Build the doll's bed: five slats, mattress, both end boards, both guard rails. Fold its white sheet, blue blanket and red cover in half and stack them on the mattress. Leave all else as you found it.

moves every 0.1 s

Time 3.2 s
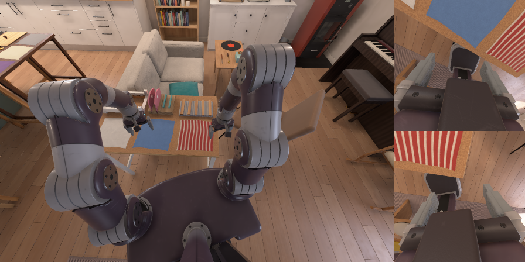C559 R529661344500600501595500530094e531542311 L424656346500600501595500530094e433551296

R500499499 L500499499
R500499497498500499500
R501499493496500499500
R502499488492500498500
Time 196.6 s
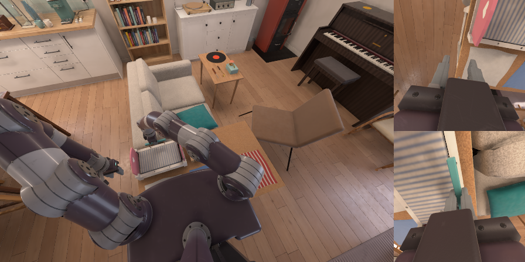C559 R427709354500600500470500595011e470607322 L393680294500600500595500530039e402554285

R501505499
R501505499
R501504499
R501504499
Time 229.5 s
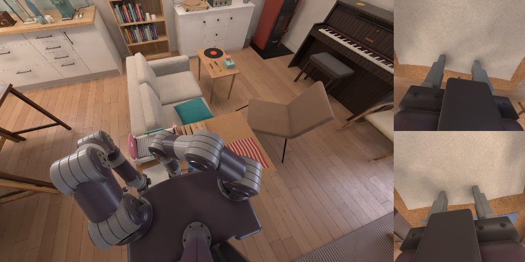C559 R466733301499600500471500596052e470606299 L418733287501600501530500405055e410608300

R501502499 L501501499
L501502499500499500497
hold
hold
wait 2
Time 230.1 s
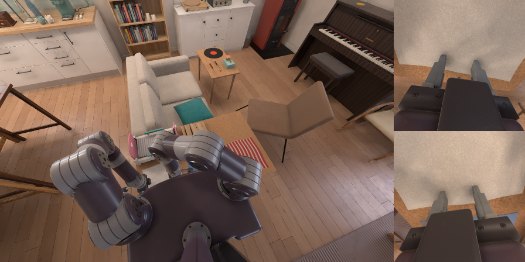C559 R466733301499600500471500596053e470606299 L418733287500600501531501405052e409608300

hold
hold
hold
hold
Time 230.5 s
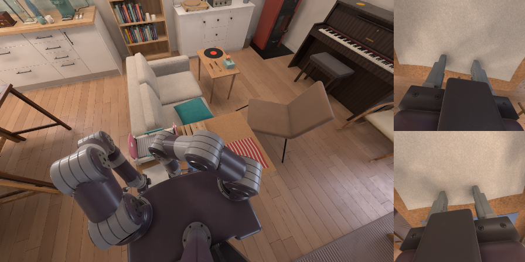C559 R466733301499600500471500596053e470606299 L418733287500600501531501405052e409608300

R501502500500499500495 L501502499500500500496
hold
R501501499
L501501499499500499497
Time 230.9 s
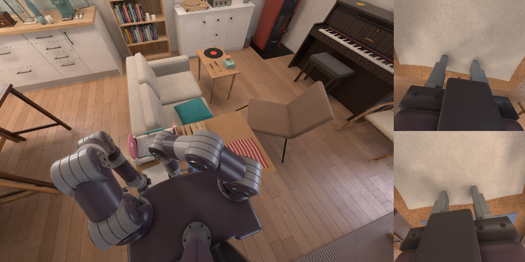C559 R466733301500600500470500595048e470606299 L418733287500600501531501405045e410608300

L501501499500500499490
R501502500 L501501500500500500500
L501501499500500500509
hold
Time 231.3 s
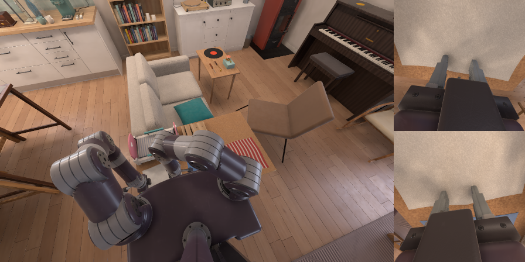C559 R466733301500600500470500595048e470606299 L418733287500600501531501405044e410608300

R501501500 L501501500
hold
R501501499500500500494 L501501501500500500495
hold
R501502500 L501501500500500500497
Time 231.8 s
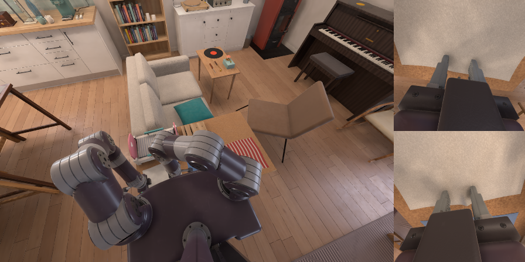C559 R466733301500600500470500595042e470606299 L418733287500600501531501405042e410608300

hold
R501501500500500501494 L501501499500500499496
hold
R501501500500500500497
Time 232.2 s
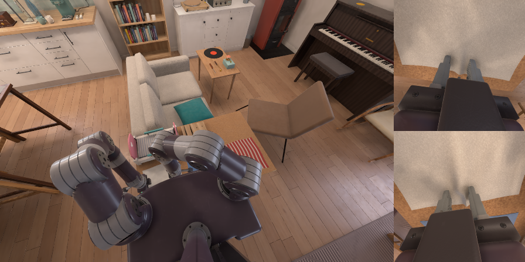C559 R466733301499600500470500595037e470606299 L418733287501600501531501405036e410608300

L501501500
R501502500500500500496 L501501500500500500494
hold
R501501500
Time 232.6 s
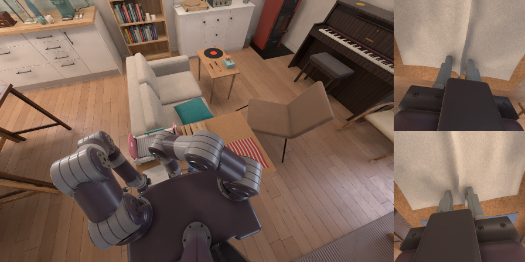C559 R466733301500600500470500595031e470606299 L418733287500600501531501405030e410608300

hold
R501501500500500500497
R501501500500500500496
R501501499500500500495 L501501500500500500494
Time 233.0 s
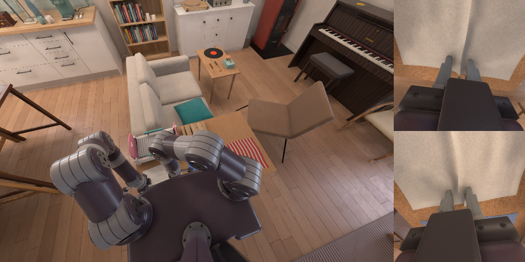C559 R466733301500600500470500595027e470606299 L418733287500600501531501405030e410608300

hold
hold
L501501499500500500497
hold
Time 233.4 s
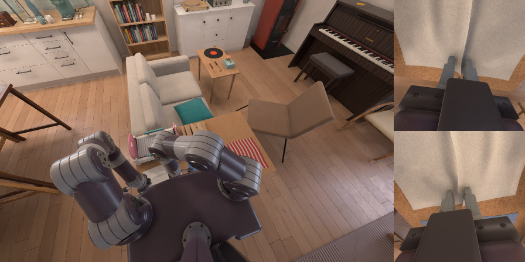C559 R466733301500600500470500595024e470606299 L418733287500600501531501405022e410608300

R501502500
R501502500500500500494 L501501499500500500496
R501501499
hold
